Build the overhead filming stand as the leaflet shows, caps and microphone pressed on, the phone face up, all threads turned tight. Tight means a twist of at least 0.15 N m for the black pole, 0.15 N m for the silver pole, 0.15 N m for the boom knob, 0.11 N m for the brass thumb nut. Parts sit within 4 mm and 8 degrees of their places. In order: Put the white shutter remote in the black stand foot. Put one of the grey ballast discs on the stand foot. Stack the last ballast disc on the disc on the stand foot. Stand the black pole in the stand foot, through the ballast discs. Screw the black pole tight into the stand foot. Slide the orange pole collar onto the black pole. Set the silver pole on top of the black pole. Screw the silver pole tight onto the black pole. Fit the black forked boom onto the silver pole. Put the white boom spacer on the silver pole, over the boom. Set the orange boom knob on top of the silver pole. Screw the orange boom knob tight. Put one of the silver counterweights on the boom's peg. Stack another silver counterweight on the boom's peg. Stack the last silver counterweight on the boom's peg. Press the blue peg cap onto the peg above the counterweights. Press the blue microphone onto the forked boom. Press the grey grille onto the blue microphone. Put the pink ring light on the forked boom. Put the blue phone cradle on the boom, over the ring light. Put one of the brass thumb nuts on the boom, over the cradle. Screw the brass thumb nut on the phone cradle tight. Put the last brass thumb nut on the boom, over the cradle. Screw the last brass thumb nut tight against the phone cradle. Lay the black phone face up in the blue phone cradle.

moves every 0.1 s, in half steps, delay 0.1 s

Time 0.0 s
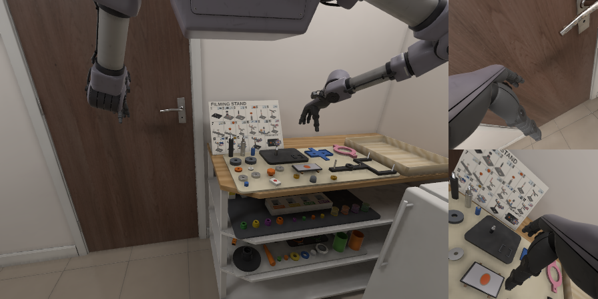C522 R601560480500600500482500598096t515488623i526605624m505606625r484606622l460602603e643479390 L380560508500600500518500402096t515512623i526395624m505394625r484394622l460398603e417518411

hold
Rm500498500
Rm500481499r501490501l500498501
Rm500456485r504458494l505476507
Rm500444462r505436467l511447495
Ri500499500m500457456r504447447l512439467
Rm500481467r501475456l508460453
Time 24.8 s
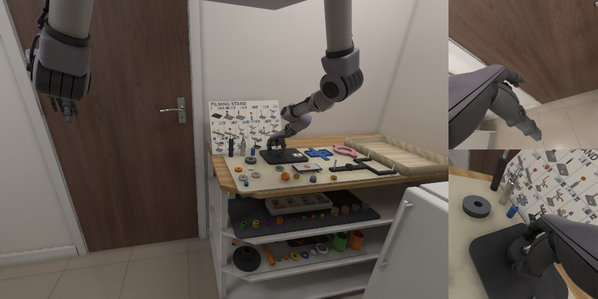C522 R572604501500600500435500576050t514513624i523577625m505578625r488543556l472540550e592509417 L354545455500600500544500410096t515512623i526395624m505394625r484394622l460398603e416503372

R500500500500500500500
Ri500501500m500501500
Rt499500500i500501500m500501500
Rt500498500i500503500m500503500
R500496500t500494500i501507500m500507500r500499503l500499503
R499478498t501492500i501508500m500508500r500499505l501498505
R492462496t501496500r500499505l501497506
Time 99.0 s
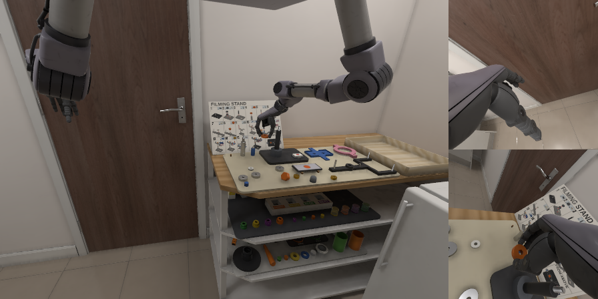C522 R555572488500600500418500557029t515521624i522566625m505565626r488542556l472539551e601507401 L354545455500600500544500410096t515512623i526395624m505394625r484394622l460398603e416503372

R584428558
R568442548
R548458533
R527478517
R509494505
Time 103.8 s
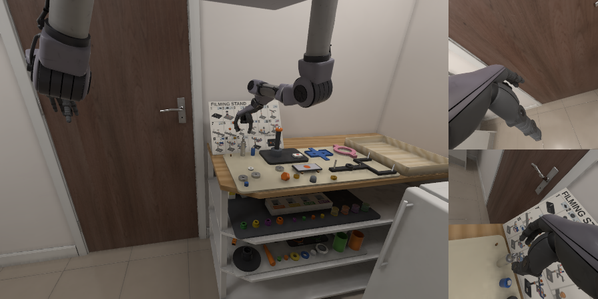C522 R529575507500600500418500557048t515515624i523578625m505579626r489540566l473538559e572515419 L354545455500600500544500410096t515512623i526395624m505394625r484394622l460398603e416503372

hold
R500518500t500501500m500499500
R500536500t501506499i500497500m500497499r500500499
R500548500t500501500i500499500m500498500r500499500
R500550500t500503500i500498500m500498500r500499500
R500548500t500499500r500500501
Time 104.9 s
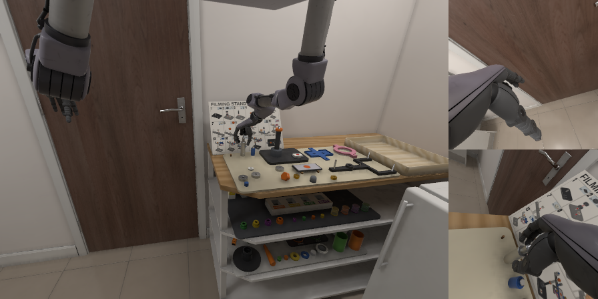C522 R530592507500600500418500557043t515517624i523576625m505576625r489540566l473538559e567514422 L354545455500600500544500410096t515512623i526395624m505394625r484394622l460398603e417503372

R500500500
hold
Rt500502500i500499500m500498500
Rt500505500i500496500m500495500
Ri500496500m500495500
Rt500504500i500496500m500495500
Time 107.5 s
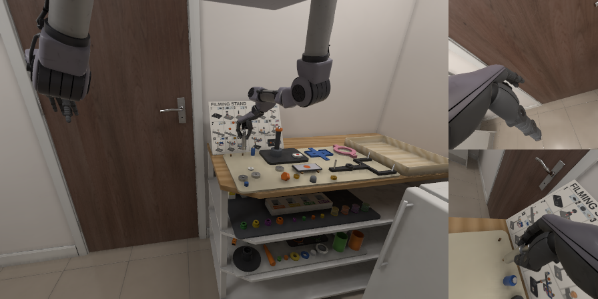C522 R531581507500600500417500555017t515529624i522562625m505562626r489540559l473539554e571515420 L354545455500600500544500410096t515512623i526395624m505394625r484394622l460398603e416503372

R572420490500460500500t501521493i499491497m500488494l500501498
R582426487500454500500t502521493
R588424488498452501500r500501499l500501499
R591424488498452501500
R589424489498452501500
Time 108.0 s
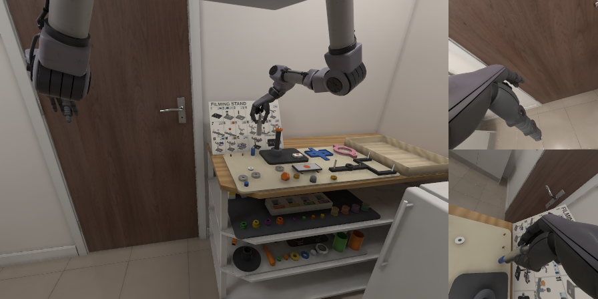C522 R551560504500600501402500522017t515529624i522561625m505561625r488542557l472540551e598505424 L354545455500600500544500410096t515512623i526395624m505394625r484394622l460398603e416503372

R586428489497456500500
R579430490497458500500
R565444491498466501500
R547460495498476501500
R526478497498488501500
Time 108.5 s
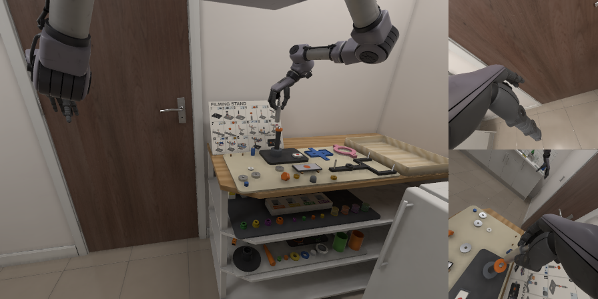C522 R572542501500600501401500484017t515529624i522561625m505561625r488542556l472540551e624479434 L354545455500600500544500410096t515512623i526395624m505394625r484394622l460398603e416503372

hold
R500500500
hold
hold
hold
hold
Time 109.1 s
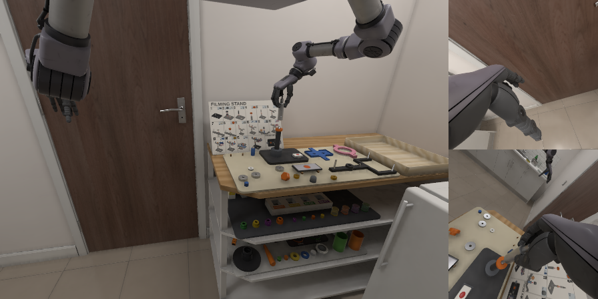C522 R573542501500600500402500483017t515529624i522561625m505561625r488542556l472540551e625478434 L354545455500600500544500410096t515512623i526395624m505394625r484394622l460398603e416503372

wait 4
R500518500503500500500
R503536500
R502540499503500500500
R500532500
R500524500
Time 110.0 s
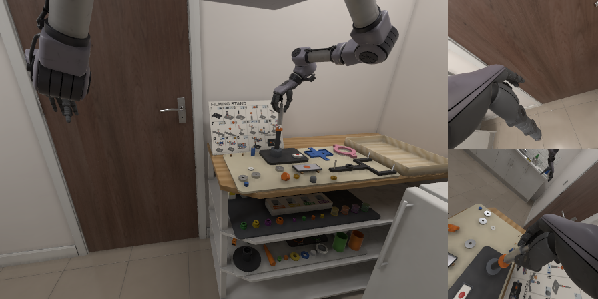C522 R573548501499600502402500482017t515529624i522561625m505561625r488542556l472540551e622482433 L354545455500600500544500410096t515512623i526395624m505394625r484394622l460398603e417503372

R500518500m500487494r500501499
hold
hold
hold
R500502500500534500500
R501502502500570500500
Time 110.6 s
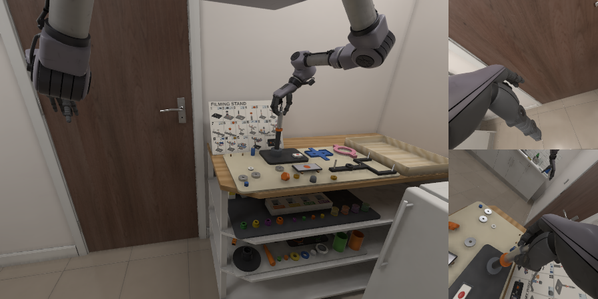C522 R573551501500600502401500485017t515529624i522561625m505561625r488543555l472540551e622483431 L354545455500600500544500410096t515512623i526395624m505394625r484394622l460398603e416503372

R501504502500588500500
R501504502500592500500
R500502500503592500500
R500502500503592500500
R498502501501594502500
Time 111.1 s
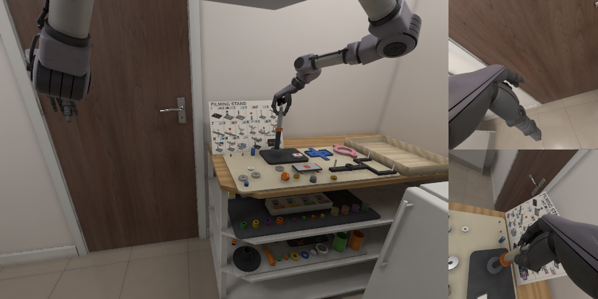C522 R573551501502600501415501553017t516530624i522562625m505561625r488543555l472540551e630478421 L354545455500600500544500410096t515512623i526395624m505394625r484394622l460398603e416503372

R498502501501598502500
R500502500503602500500
R501502502502604499500
R501502502502604499500
R501502502500606497500
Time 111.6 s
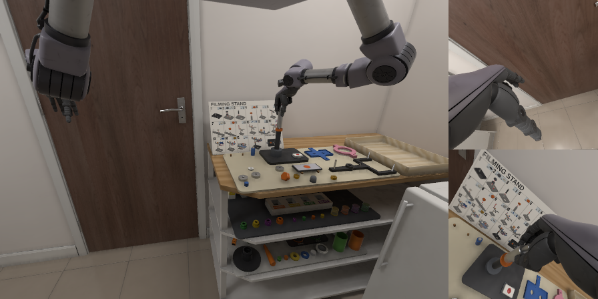C522 R573551501501600500487500599017t515529624i522561625m505561625r488543555l472540551e614498405 L354545455500600500544500410096t515512623i526395624m505394625r484394622l460398603e416503372

R501502502500604497500
R501502502499604498500
R503502500499600498500
R503502500500596497500
R502500499500570497500
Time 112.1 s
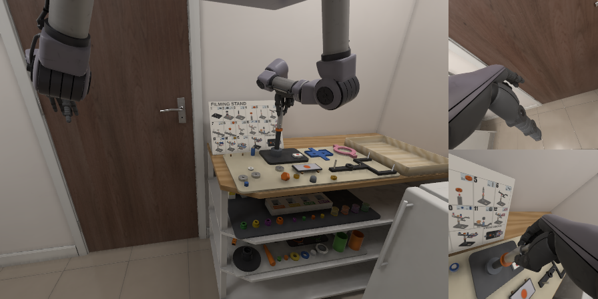C522 R573551502501600499578500563017t515529624i522561625m505561625r488543555l472540551e578515411 L354545455500600500544500410096t515512623i526395624m505394625r484394622l460398603e417503372

R500500500499536498500
hold
hold
hold
Rt501511497i500496499m500493497
R500502500500492500500t500499500i500499500m500499500
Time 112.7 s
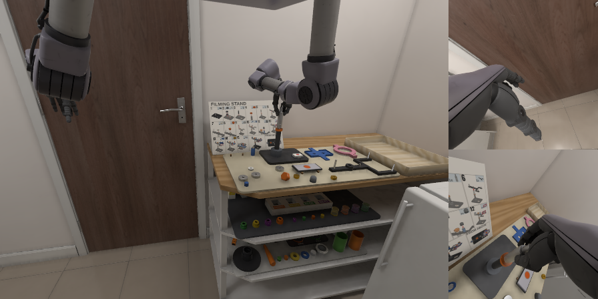C522 R573551502501600498590500543017t515529624i522561625m505561625r488543555l472540551e574515414 L354545455500600500544500410096t515512623i526395624m505394625r484394622l460398603e416503372

R500502500501460502500i500501500m500501500
R499500498501426502500
R500500497501402502500t500500499i500501500m500501500
R499500498501388502500i500501500m500501500
R499498498501384502500t500496500i500504500m500504500
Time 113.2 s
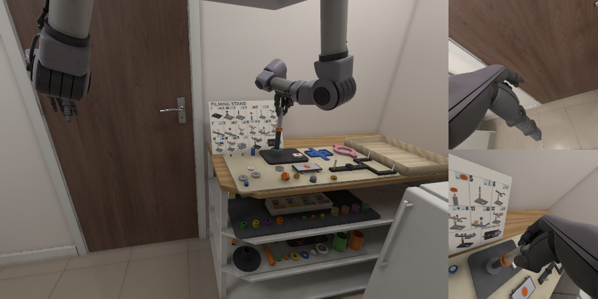C522 R573552502501600499553500585021t515527624i522563625m505563626r488543555l472540551e593511404 L354545455500600500544500410096t515512623i526395624m505394625r484394622l460398603e416503372

R499498498501386504500t500496500i500505499
R499498498500384503500t500497501i500504500m500504500r500499501l500500501
R499498498500386503500t500501500m500503500r500499505l500499504
R499496498500396503500r500499506l501498505
R502496499500406503500r500500506l501498506
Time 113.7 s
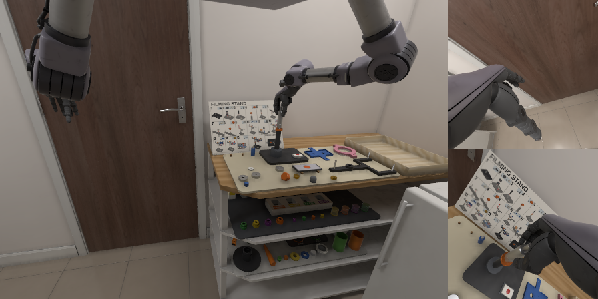C522 R573552501501600500454501589029t515524624i522568625m505568625r488542558l472539553e625486411 L354545455500600500544500410096t515512623i526395624m505394625r484394622l460398603e416503372

R503500500498408501500t500501500r500499505
R501500502498408501500r500499504l500499503
R501498502498406501500r500498503
R500496500498398501500r500499502l500500501
R498496501497392503500
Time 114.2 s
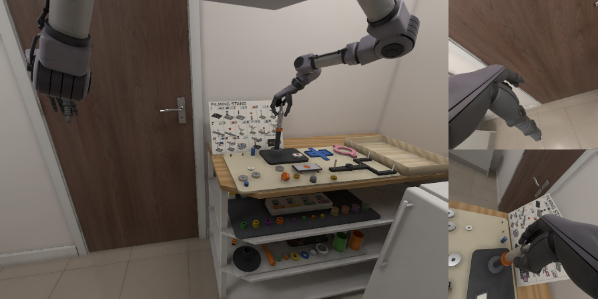C522 R573552501502600500406501533028t515525624i522568625m505568625r489540565l473537559e628478425 L354545455500600500544500410096t515512623i526395624m505394625r484394622l460398603e417503372

R497496500497392503500
R497496500498404501500
R500498500498442501500
R500500500497478500500
R502500499
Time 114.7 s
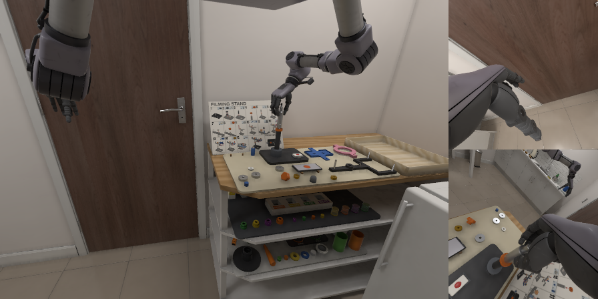C522 R573551501499600501412500453028t515525624i522568625m505568625r489540566l473538559e611491438 L354545455500600500544500410096t515512623i526395624m505394625r484394622l460398603e417503372

hold
Rt500501500i500499500m500498500
Rt500505500i500495500m500495500
Rm500495500
Ri500495500m500494500
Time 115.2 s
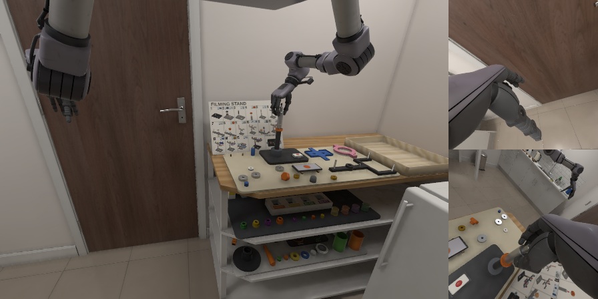C522 R573551501500600500413500452023t515527624i522566625m505565626r489540566l473538559e610491438 L354545455500600500544500410096t515512623i526395624m505394625r484394622l460398603e416503372

Rt500499500i500495500m500494500
Ri500495500m500499500
Rt500501500i500499500m500498499
Rt500510498i500498499m500496498r500500499
Rt501517496i500495498m500492497r500500497l500500498
Rt502521494i499492497m500490496
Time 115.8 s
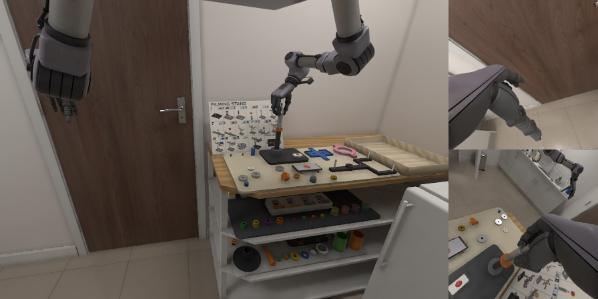C522 R573551501500600500413500452020t515527625i522562626m505562626r489540566l473538559e610491438 L354545455500600500544500410096t515512623i526395624m505394625r484394622l460398603e416503372

R500500500500506500500t502519494i499491497r500500497l500500497
R500500500500538500500t502519494m500489496r500500497
R498500501502576499500l500500498
R500500500502602499500r500500497l500500498
R501502502501610502500
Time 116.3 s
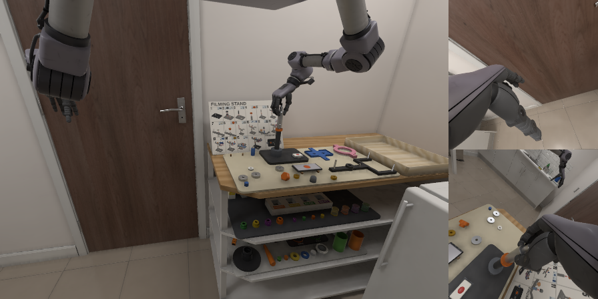C522 R573551501501600500401501486017t515529624i522561625m505562626r489540561l473538556e622484431 L354545455500600500544500410096t515512623i526395624m505394625r484394622l460398603e416503372

R501502502501604502500i499491497r500501497l500501498
R500500500501598502500
R498500501503594500500m500489495r500501498l500501498
R498500501503590500500
R498500501503594500500r500501499l500501498
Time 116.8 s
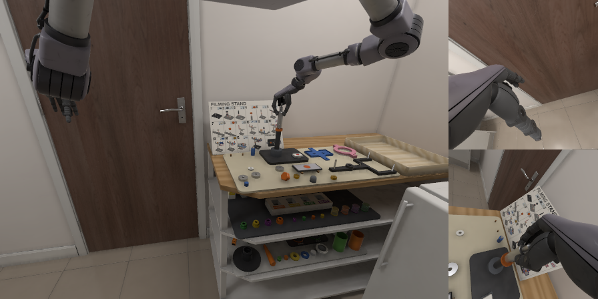C522 R573551501500600499428501570017t515530624i522561625m505562626r488541557l473539553e628482415 L354545455500600500544500410096t515512623i526395624m505394625r484394622l460398603e416503372

R500500503502600499500
R501500502502608499500
R501500502502616499500r500501499l500501499
R501500502502618499500
R501500502500616497500
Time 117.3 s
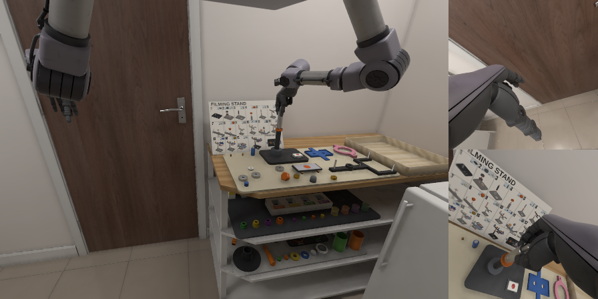C522 R573551501499600500505500600017t515530624i522561625m505562626r488542556l472540551e609502404 L354545455500600500544500410096t515512623i526395624m505394625r484394622l460398603e417503372

R501500502500614497500
R503500500499608498500
R502500499499596498500
R500500500497558497500
R500500500497524497500
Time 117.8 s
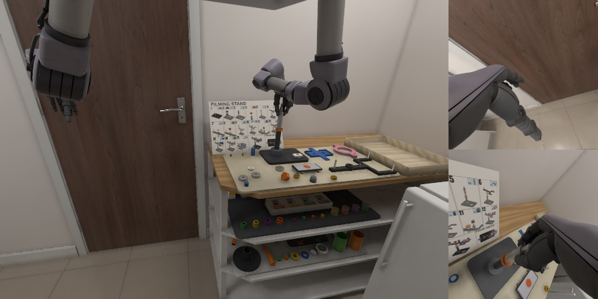C522 R573551502499600501588500547017t515530624i522561625m505561626r488543556l472540551e575515413 L354545455500600500544500410096t515512623i526395624m505394625r484394622l460398603e417503372

hold
R500500500500500500500
Rt502514496i499493498m500492497
Rt501505499i500498499m500497499
R500500500500492500500t500499500i500501500m500501500
R500500500500460500500
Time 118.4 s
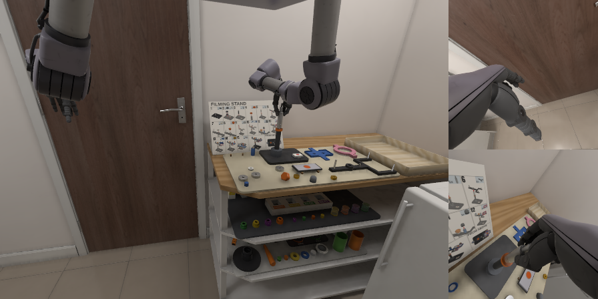C522 R573551502500600500590500543018t515529624i522562625m505562626r488543556l472540551e574515413 L354545455500600500544500410096t515512623i526395624m505394625r484394622l460398603e417503372

R499500498500424500500t500499500i500501500m500501500
R500500497500400500500i500501500
R500500497500390500500t500498500i500503500m500503500
R500498500501386502500t500496500i500504500m500504500
R499498498501386502500t500496500
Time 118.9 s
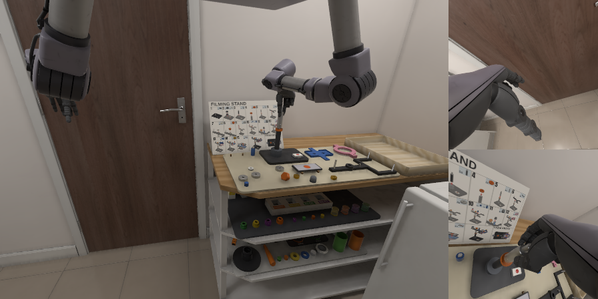C522 R573552502501600500525500597025t515526625i522565625m505565626r488543556l472540551e600507403 L354545455500600500544500410096t515512623i526395624m505394625r484394622l460398603e416503372

R499498498501384502500t500498500m500503500r500499503l500499502
R499498498500388503500t500501500i500501500m500502499r500499505l501498505
R499498498500396503500i500501500r500499506l501498506
R500498500500404503500r500499506l500498505
R500500500498408501500r500499505l500499504
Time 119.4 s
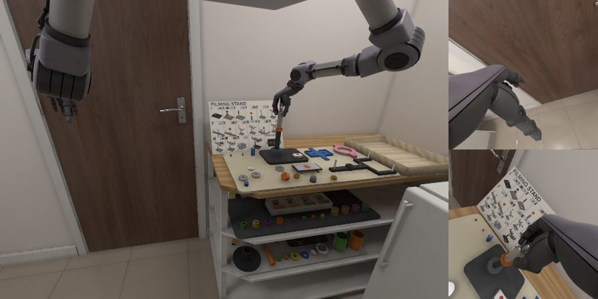C522 R573552501501600500433501574028t515525625i522568625m505569625r488541562l473538556e628483415 L354545455500600500544500410096t515512623i526395624m505394625r484394622l460398603e416503372

R501498502498410501500r500499504
R501498502498408501500l500500502
R502498499498400501500
R500496500498390501500
R497496500498392501500
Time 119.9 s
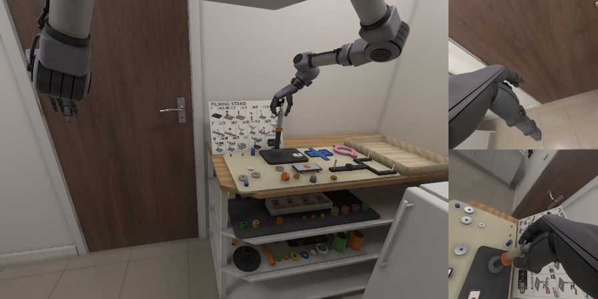C522 R573552501501600501400501506028t515525625i522568625m505569625r489540566l473537559e626480428 L354545455500600500544500410096t515512623i526395624m505394625r484394622l460398603e417503372

R497496500498404501500
R499498498498438501500
R500498500
hold
R500500500499500498500
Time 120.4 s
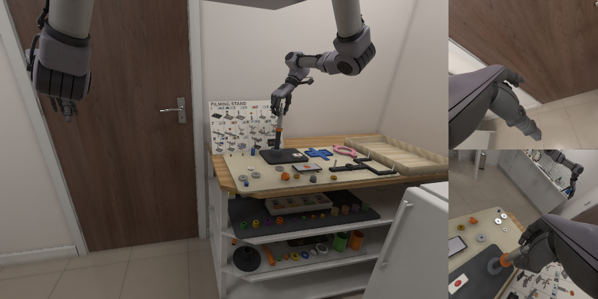C522 R573551501500600501412500452028t515525625i522568625m505569625r489540566l473537559e610491438 L354545455500600500544500410096t515512623i526395624m505394625r484394622l460398603e417503372

hold
Rt500503500i500498500m500499500
Rt500506500i500495500m500496500
hold
Rt500501500i500495500m500495500
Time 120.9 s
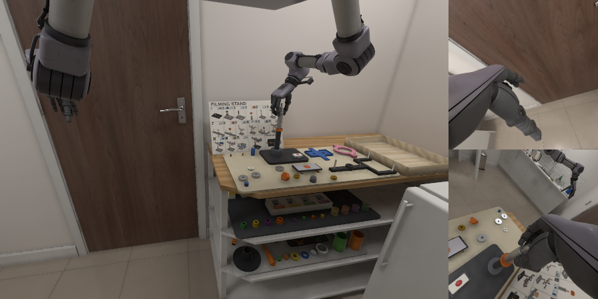C522 R573551501500600500412500452023t515527625i522565625m505567625r489540566l473537559e610491438 L354545455500600500544500410096t515512623i526395624m505394625r484394622l460398603e416503372

Ri500495500m500495500
Ri500495500
Ri500500499m500498500
Rt501510498i500497499m500498499
Rt501517496i500494498m500495498r500500497l500500498
Rt502521493i499490497m500492496
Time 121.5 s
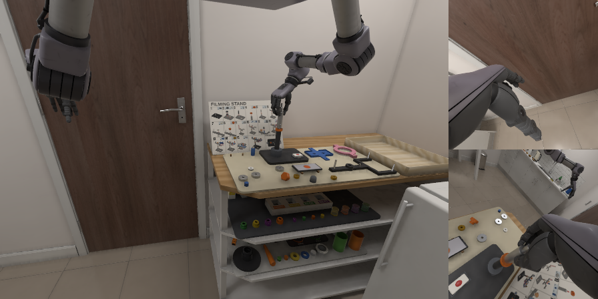C522 R573551501500600500412500452019t515528625i522562625m505562625r489540566l473537559e610491438 L354545455500600500544500410096t515512623i526395624m505394625r484394622l460398603e416503372

R500500500500506500500r500500497l500500497
R498500501500538500500t502520494i499489497m500491496r500500497
R498500501500576500500l500500498
R500500500500600500500r500500497l500500498
R501502502500610500500
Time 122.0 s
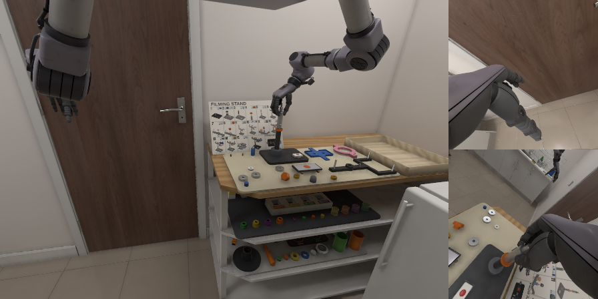C522 R573551501501600500401501487017t514530624i522561626m505562625r489540561l473537556e617487434 L354545455500600500544500410096t515512623i526395624m505394625r484394622l460398603e416503372

R501502502503604500500r500501497l500500498
R501502502503596500500
R498502501503592500500i499489496r500501497l500501498
R498500501503592500500
R500500503503594500500
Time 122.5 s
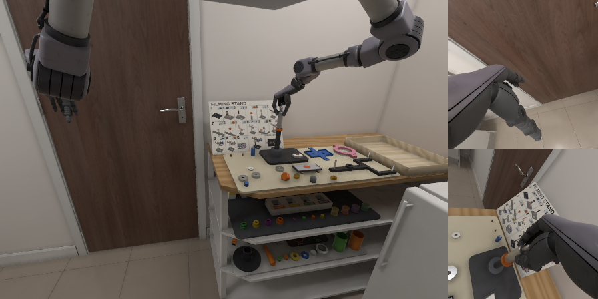C522 R573551501500600499428501569017t514530624i522561626m505562625r488541557l473538553e629479419 L354545455500600500544500410096t515512623i526395624m505394625r484394622l460398603e416503372

R500500503503602500500r500502499l500501499
R501500502502610499500
R503500503502614499500
R503500503500614497500t504519494l500501499
R503500500500616497500
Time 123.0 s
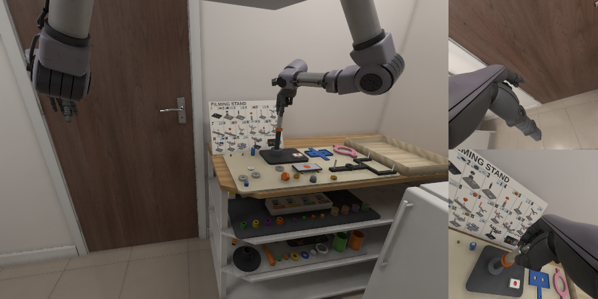C522 R573551502499600500525500597017t514530625i522561625m505562625r488543556l472539552e602507403 L354545455500600500544500410096t515512623i526395624m505394625r484394622l460398603e417503372

R503500500500614497500
R503500500500612497500
R502500499497596497500
R502500499497558497500
hold
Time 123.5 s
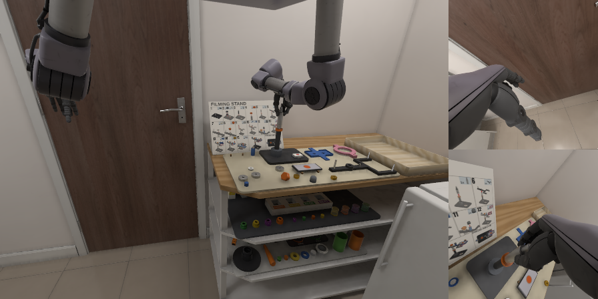C522 R573551502499600500588501547017t515530625i522561625m505562625r488543556l472540551e577515411 L354545455500600500544500410096t515512623i526395624m505394625r484394622l460398603e417503372

R502500499499504498500
hold
Rt502515496i499492498m500494498
Rt501505499i500497499m500498499
R500500500500492500500t500499500i500501500m500501500
R500500500500460500500
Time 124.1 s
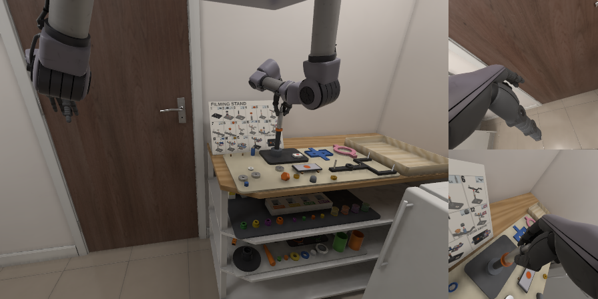C522 R573551502500600500590500543017t515529625i522561626m505562625r488543556l472540551e574515413 L354545455500600500544500410096t515512623i526395624m505394625r484394622l460398603e416503372

R500500500500424500500t500499500i500501500m500501500
R500502497500400500500i500501500m500501500
R499500498500390500500t500498500i500503500m500503500
R499498498501386502500t500496500i501506500m500504500r500499503l500499502
R499498498501382502500t499496499m500504500r500499505l500499504
